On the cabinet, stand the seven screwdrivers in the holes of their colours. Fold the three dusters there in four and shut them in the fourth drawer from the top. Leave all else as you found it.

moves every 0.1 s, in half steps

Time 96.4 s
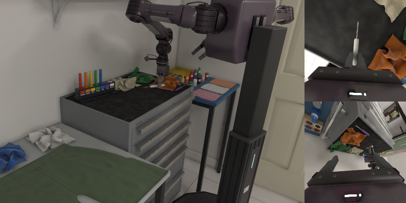C522 R576591676427567483523500403110e697521670 L520627630498600501504499600013e487520576

L480492493501466486500
L481492495501466486500
L483492494501466486500
L481490495504466486500
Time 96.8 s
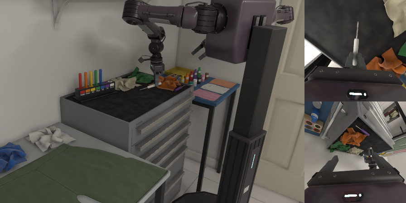C522 R576591676427567483523500403110e697521670 L516625629509600502477500597013e484522568

L479490495505466488500e490502462
L479490495507466487500e490498462
L479490495507466487500e491506459
L479490495507466487500e492512456
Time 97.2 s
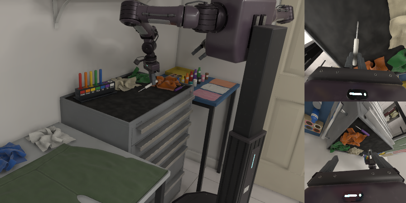C522 R576591676428567483523500403110e697521670 L511623629517598509452500588013e482522558

L477488496508466489500e495506457
L477488496508466489500
L478488498510466490500
L477488496510466490500
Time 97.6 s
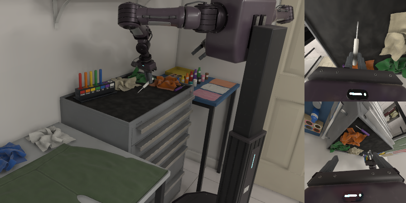C522 R576591676428567483523500403110e697520670 L507621629521596519433500574013e481524547

L476486497510464490500
L476488497511464491500
L477488499512466493500
L474488498512466493500
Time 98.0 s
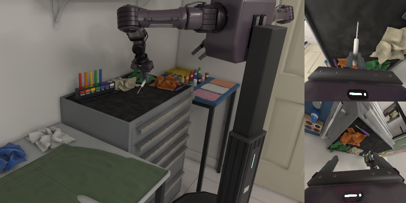C522 R576591676428567483523500403110e697520670 L501618629521592533415500553013e482526536

L472486499513466495500
L472486499513466495500
L472484499515466494500
L471484498516468496500
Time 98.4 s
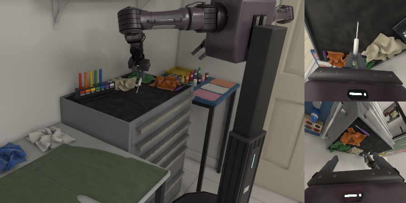C522 R576591676428567483523500403110e697521670 L494615629513587548403500526013e484527526

L469484497517468498500
L467482498520468498500
L465480499522470499500
L465480499521470500500
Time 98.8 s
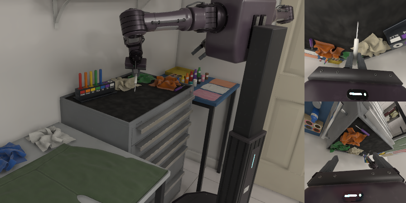C522 R576591676428567483523500403110e697521670 L486611629501578562400500501013e487527516

L463480500522468502500
L462480498523468504500
L463478495521470505500
L461478496519470505500
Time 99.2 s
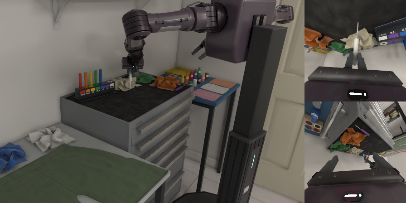C522 R576591676428567483523500403110e697521670 L479608629485569571402500480013e490527510

L461478496519470505500
L460478494520468507500
L460476494521468509500
L460476494519470510500
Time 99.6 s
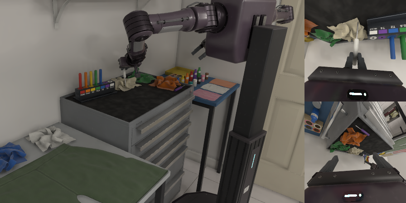C522 R576591676428567483523500403110e697521670 L469603628465556575410500457013e491528508

L460476494517470511500
L460476494517468514500e488506523
L459476493517468514500e486512528
L458474494518470515500
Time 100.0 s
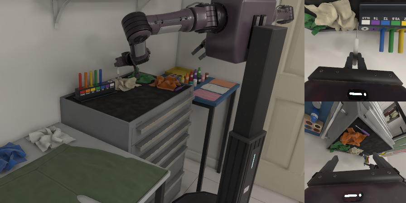C522 R576591676428567483523500403110e697521670 L459597627440540569424500435013e489530512

L459482493515472515500
L463492500515478515500
L471504505512486514500
L485506502508492510500
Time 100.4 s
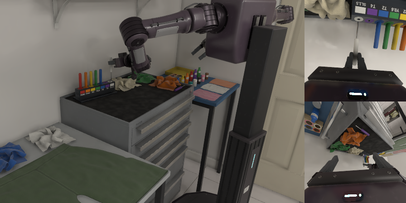C522 R576591676428567483523500403110e697521670 L450596627426526562436500423013e487536520

L497500499
hold
hold
hold
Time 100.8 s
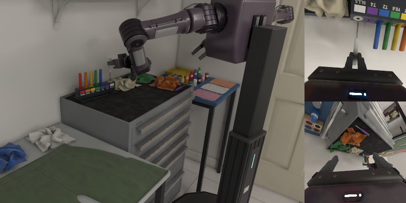C522 R576591676428567483523500403110e697521670 L450596627425525561437500422013e487537521

hold
hold
L503502501
L503504501
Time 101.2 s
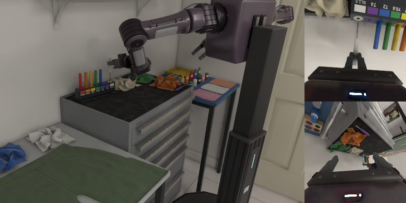C522 R576591676428567483523500403110e697521670 L450596627425524561437500422013e487537521

L504508498
L504510498
L502510499
L501510497
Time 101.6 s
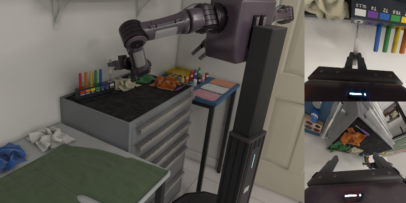C522 R576591676428567483523500403110e697521670 L450598628425524561437500422013e486538523

L501510497
L504510498501500502500
L504508498
L502510499
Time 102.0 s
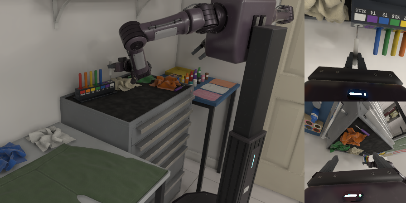C522 R576591676428567483523500403110e697521670 L450601628425524561437500422013e486540524

L501510497
L501510497
L501510497
L502508499
